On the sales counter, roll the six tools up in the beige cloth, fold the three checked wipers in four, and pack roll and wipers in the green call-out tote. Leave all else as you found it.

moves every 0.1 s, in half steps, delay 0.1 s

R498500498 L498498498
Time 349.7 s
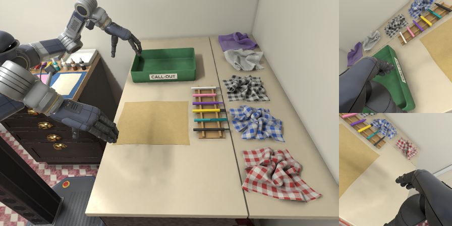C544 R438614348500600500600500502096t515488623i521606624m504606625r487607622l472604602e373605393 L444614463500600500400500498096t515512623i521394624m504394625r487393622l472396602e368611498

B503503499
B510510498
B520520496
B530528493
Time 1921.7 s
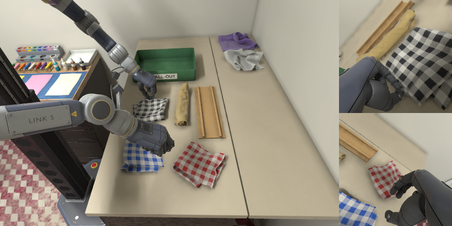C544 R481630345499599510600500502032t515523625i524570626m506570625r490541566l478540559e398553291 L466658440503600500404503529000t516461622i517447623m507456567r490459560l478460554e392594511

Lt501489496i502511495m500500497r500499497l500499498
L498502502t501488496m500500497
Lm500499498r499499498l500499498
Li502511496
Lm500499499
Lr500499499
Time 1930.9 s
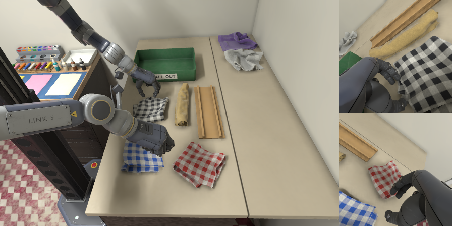C544 R481630345499599510600500502032t515523625i524570626m506570625r490541566l478540559e398553291 L466652438500600500400500498037t515479624i524427625m506427625r490460566l479461560e389602499

L498500502
L498502502
L498506502
L496508502500500498500
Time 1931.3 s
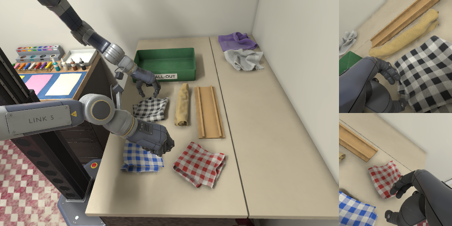C544 R481630345499599510600500502032t515523625i524570626m506570625r490541566l478540559e398553291 L466653438500600500400500498037t515479624i524427625m506427625r490460566l479461560e389602499

L496508502
L498506502
L498506500
L498508500
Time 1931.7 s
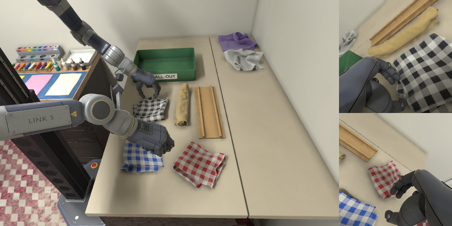C544 R481630345499599510600500502032t515523625i524570626m506570625r490541566l478540559e398553291 L466655438501600500400501498037t515479624i524427625m506427625r490460566l479461560e388602499

L498508502
L498506502
L498506502
hold
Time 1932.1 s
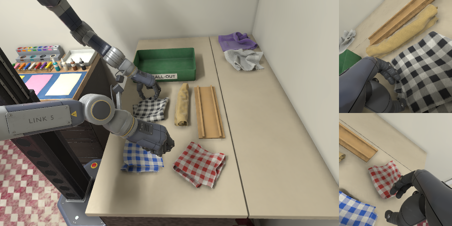C544 R481630345499599510600500502032t515523625i524570626m506570625r490541566l478540559e398553291 L466657438501600500400501498037t515479624i524427625m506427625r490460566l479461560e388602499

hold
L498500502
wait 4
L498500502
L498502500
hold
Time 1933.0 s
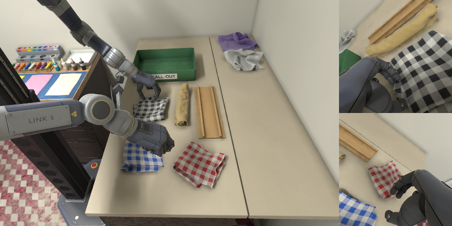C544 R481630345499599510600500502032t515523625i524570626m506570625r490541566l478540559e398553291 L466657438501600500400501498037t515479624i524427625m506427625r490460566l479461560e388602499

hold
L498502502
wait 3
L496502502
hold
L498502502
L498502502500500500500
hold
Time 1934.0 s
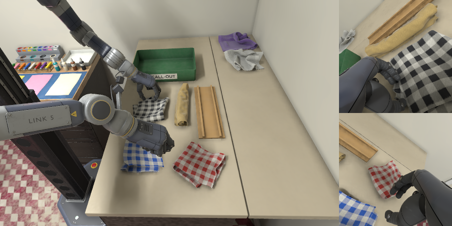C544 R481630345499599510600500502032t515523625i524570626m506570625r490541566l478540559e398553291 L466658438502600500400502498037t515479624i524427625m506427625r490460566l479461560e388602499

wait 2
L498504502
hold
L496504502500500500500
Li501500500
hold
L498504502500500500500
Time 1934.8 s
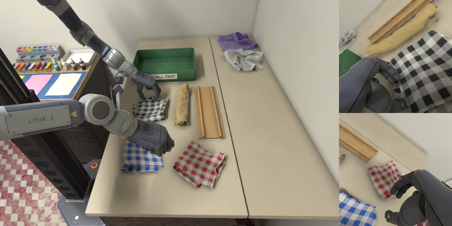C544 R481630345499599510600500502032t515523625i524570626m506570625r490541566l478540559e398553291 L466658438502600500400502498037t515479624i524427625m506427625r490460566l479461560e387602499

L498504502500500498500
hold
hold
L498504502t500496500i499505500m500505500
hold
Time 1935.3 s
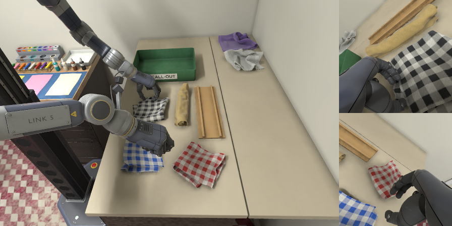C544 R481630345499599510600500502032t515523625i524570626m506570625r490541566l478540559e398553291 L466658438503600499400503498037t515479624i524427625m506427625r490460566l479461560e387602499

Lt500495500m500505500
L498502502t500495500i500505500m500505500
Lt500495500i500505500m500505500
Lt500495500i500505500m500505500
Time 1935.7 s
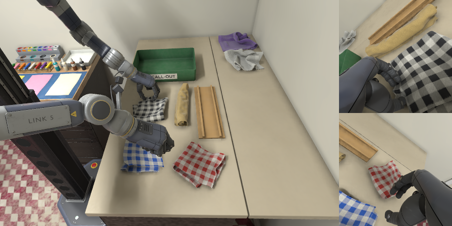C544 R481630345499599510600500502032t515523625i524570626m506570625r490541566l478540559e398553291 L466658438503600500400503498025t515475624i524434625m506435626r490460566l479461560e387602499

L498504502t500495500i500505500m500506500
Lt500495500i500505500m500505500
Lt500495500i500505500m500506500
Lt500495500i500506500m500506500
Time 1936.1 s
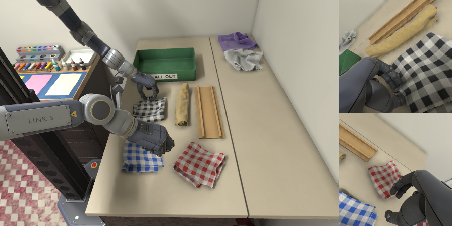C544 R481630345499599510600500502032t515523625i524570626m506570625r490541566l478540559e398553291 L466657438503600499400503498016t515471625i524439626m506440626r490460566l479461560e387602499

Lt500494500i500506500m500506500
L498502502t500494500i500506500m500506500
Lt500494500i500506500m500506500
Lt500493500i500506500m500506500
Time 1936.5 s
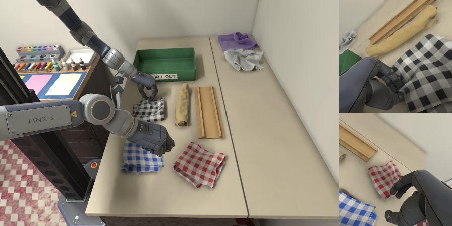C544 R481630345499599510600500502032t515523625i524570626m506570625r490541566l478540559e398553291 L466657438503600499400503498003t515465625i524446626m506448626r490460566l479461560e387602499

L496504502t500493499i500507499m500506499
Lt500491499i500506498
Li499503499m500503498
Lt501487496i498505498m499506497r500499499l500500499
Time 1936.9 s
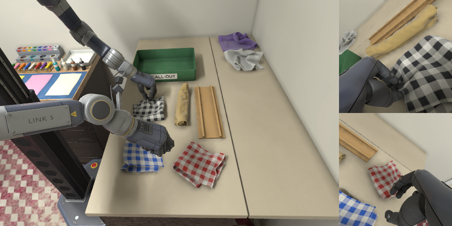C544 R481630345499599510600500502032t515523625i524570626m506570625r490541566l478540559e398553291 L466657438504600500400504498000t515463626i525451625m507450627r490460566l479461560e387602499

Lt502481493i497508497m499509495r500500497l500500497
Lt502478491i497510496m499511494
Lr500500497
L498502502r500500497l501499498
L498502502t502478492m496511495l501499498
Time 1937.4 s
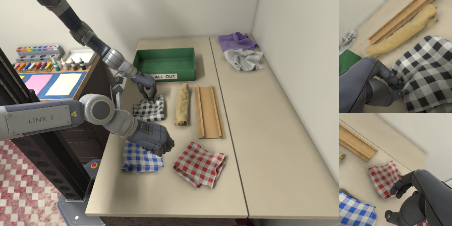C544 R481630345499599510600500502032t515523625i524570626m506570625r490541566l478540559e398553291 L466657438503600500400503498000t515462625i525452625m509450626r490460563l479461557e387602499

Lr500500497l501499498
Lr500499497l500500498
Lm502509495l500500498
L498504502t503480492r500499497l500500498
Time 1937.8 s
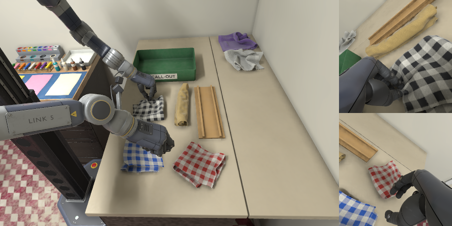C544 R481630345499599510600500502032t515523625i524570626m506570625r490541566l478540559e398553291 L466657438503600500400503498000t514459625i525452625m502454625r490459559l479460554e387602499

Ll500499498
L498504502r500499498
Ll500499499
L498504502r499499499l500499499
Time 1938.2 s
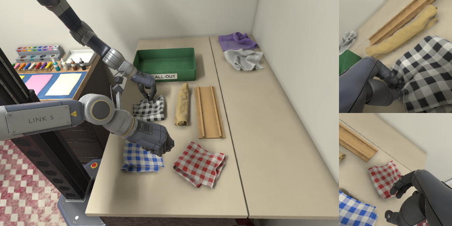C544 R481630345499599510600500502032t515523625i524570626m506570625r490541566l478540559e398553291 L466657438503600500400503498000t515459625i525451625m508453625r490457556l478458551e387602499

Lr499498499
hold
L498502502
hold
hold
L496504502
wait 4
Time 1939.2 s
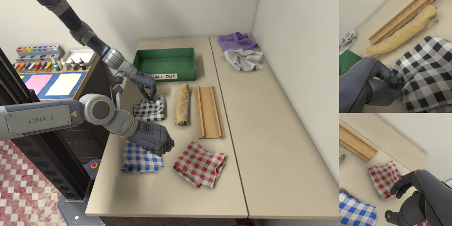C544 R481630345499599510600500502032t515523625i524570626m506570625r490541566l478540559e398553291 L466657438503600500400503498000t515459625i525451625m508453625r490457556l478458551e387602499

hold
L498500502
hold
L498498502
L496494502
L496492502502500502500
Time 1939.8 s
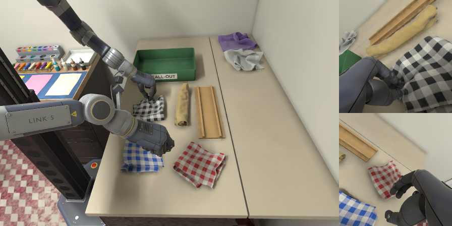C544 R481630345499599510600500502032t515523625i524570626m506570625r490541566l478540559e398553291 L466657438503600500400503498000t516459625i525451625m507454625r490457556l478458551e387602499

L496490500
L498490498
L498490500
L496490500
